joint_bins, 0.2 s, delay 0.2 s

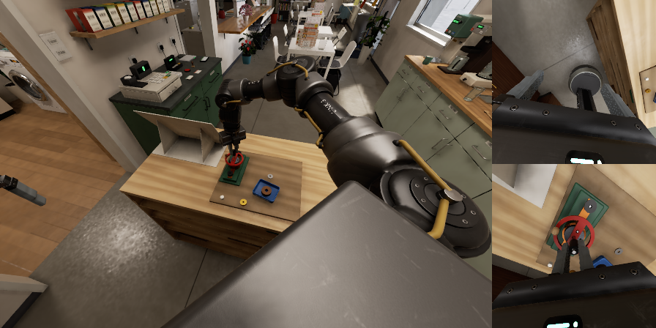R joints 94 30 -115 73 -68 10 -39, 609 -313 153, 0 0 -100, -11 -99 0, 17. L joints 119 36 -113 94 -83 23 144, 548 316 360, 0 0 -100, 0 -100 0, 110. Torso joints 871. Head -35 49. Camera 114 -44 713, 54 -37 -76, -57 -82 0

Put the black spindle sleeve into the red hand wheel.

121 126 127 122 133 126 126 0 128 128 128 127 128 128 128 255 128 128 128
